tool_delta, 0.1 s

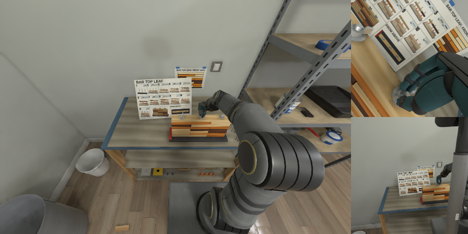R 150 488 474, 0 100 -1, -23 1 97, 10, tips 9 26 104, 17 45 103, 4 53 105. Base. Head 0 47. Camera 712, 0 73 68, 100 0 0

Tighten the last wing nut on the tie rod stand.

R501504500500499540490t506508498i500500499m500496498 B500500500
